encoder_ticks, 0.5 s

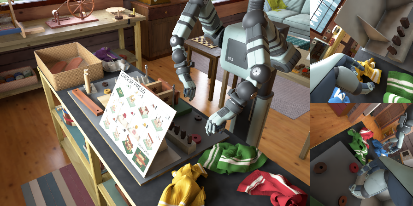R joints 144 -8 7 113 -36 -11 -60, 440 -9 983, 7 -1 -100, 13 99 0, 16, tips 13 17 104, 13 56 105, 5 36 61, -8 34 55. L joints 136 -12 -38 107 -50 4 -13, 541 258 997, 0 0 -100, -96 29 0, 23, tips 13 -14 104, 13 -63 105, 5 -37 62, -8 -34 56. Torso joints 736. Base. Camera 1167 745 1633, -48 -68 -55, -82 58 0
3690,1960,2131,3334,1639,1926,1366,16,13,17,104,13,56,105,5,36,61,-8,34,55,3591,1910,1613,3266,1484,2095,1901,23,13,-14,104,13,-63,105,5,-37,62,-8,-34,56,736,0,0,2048

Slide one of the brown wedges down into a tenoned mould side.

3645,1916,2296,3235,1956,2048,1783,15,13,19,104,13,58,105,5,36,62,-8,34,56,3541,1913,1642,3198,1509,2102,1933,23,13,-15,104,13,-64,105,5,-37,62,-8,-34,56,736,0,0,2048
